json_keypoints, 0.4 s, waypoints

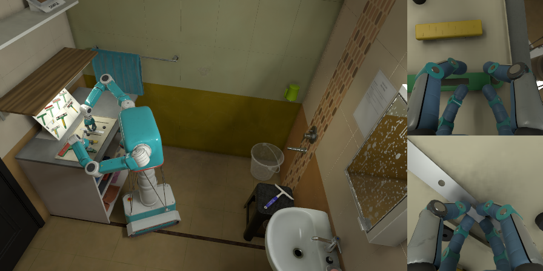R 364 -415 21, 0 0 -100, -87 49 -1, 21, tips 0 -17 123, 11 0 123, 0 17 123, -10 0 123. L 386 -177 62, -30 -49 -82, -91 -13 40, 32, tips 0 23 123, 23 0 123, 0 -23 123, -23 0 123. Base. Camera 133 1413 1541, -30 -67 -68, -94 34 7
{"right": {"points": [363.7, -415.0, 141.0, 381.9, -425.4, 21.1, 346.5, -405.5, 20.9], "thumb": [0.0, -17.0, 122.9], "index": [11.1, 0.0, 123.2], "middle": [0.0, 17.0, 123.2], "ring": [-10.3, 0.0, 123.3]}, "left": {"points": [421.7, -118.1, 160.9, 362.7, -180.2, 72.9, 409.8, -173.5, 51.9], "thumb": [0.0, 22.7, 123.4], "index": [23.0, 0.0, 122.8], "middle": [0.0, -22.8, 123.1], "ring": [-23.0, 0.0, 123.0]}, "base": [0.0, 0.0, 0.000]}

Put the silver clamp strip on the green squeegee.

{"right": {"points": [363.8, -414.3, 148.8, 375.4, -421.1, 28.9, 352.9, -408.8, 28.8], "thumb": [0.0, -8.3, 118.4], "index": [-2.5, 0.0, 115.1], "middle": [0.0, 2.4, 116.3], "ring": [2.9, 0.0, 115.4]}, "left": {"points": [421.2, -117.7, 160.5, 362.3, -179.9, 72.5, 409.3, -173.1, 51.6], "index": [22.8, 0.0, 123.1], "middle": [0.0, -23.1, 123.1], "ring": [-23.1, 0.0, 123.1]}, "base": [-1.1, 0.0, 0.001]}
